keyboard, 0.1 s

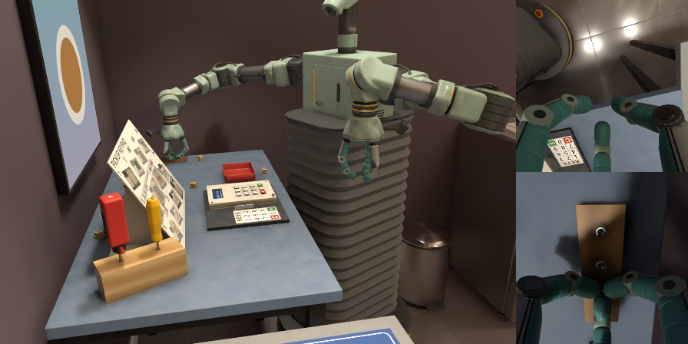R -362 575 1712, 0 100 0, 44 0 90, 5, tips 0 -11 132, 10 5 132, -8 5 133. L 242 397 1019, 0 100 0, 41 0 -91, 25, tips 0 20 147, 18 -10 147, -18 -10 147. Base. Camera 1446, -1 35 94, 100 4 0

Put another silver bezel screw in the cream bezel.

R> r1 x5 L> x1
